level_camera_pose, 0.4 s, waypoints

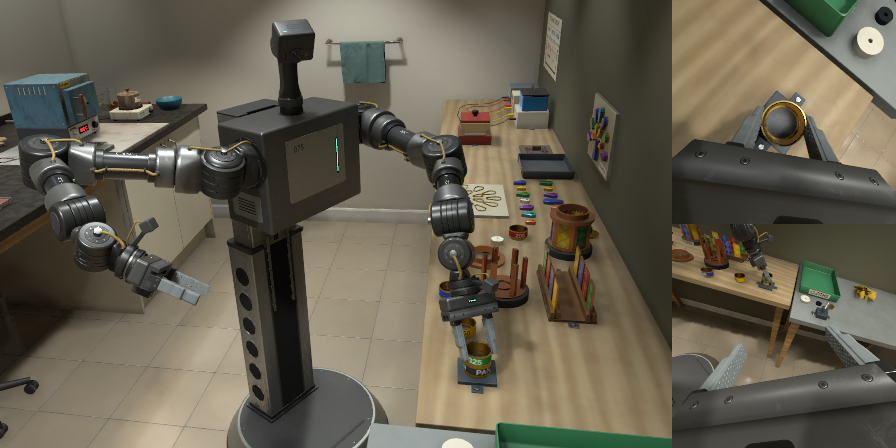R -292 568 946, 88 46 -11, 9 -39 -92, 110. L 260 764 989, 15 85 -51, -96 0 -28, 55. Base. Camera 1673, -2 42 91, 100 5 0
R427642487588546489509461408110 L565691497515585449404500472055 B500500500

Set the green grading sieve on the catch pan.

L565691497515585449404500472085
